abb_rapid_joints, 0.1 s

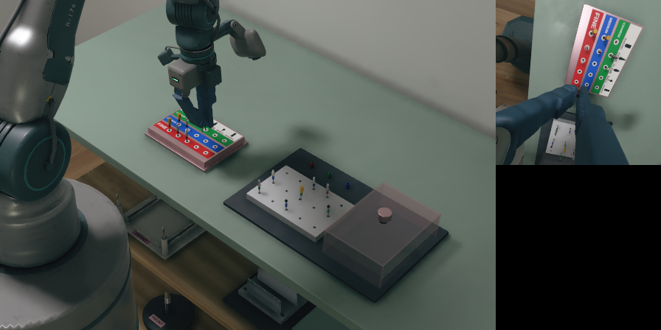R joints -7 31 121 -9 29 109, 486 35 98, 0 -7 -100, 100 -8 1, 4. Torso joints 202. Camera -487 -834 1081, 60 47 -64, 62 -78 1
MoveAbsJ [-6.7,30.7,120.8,-8.6,28.9,109.1], vmax, fine, tool0;
g_MoveTo 4.2;
Set_torso [202.4];

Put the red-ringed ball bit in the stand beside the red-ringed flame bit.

MoveAbsJ [-8.6,31.8,120.4,-7.8,28.2,110.3], vmax, fine, tool0;
g_MoveTo 0.0;
